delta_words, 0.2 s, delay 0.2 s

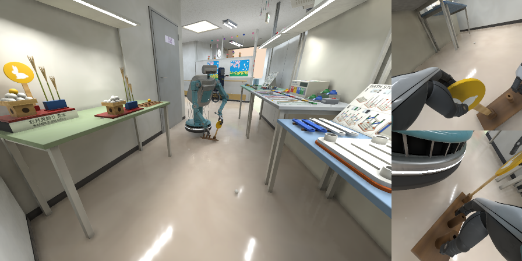R 143 888 2056, -25 95 -17, 77 31 56, 76, tips 16 2 125, 21 92 126, 5 94 125. L 377 748 2201, -33 92 -21, -53 1 85, 34, tips 15 -22 124, 21 -71 125, 4 -71 125. Base. Camera 1036, -1 37 93, 100 1 0

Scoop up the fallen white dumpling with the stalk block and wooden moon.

R right 0 tipaway 0 close 15t500517500i499489501m500493500 L left 3 down 3 near 2 tipaway 1 cw 1 close 2t500497500i500502500m500502500
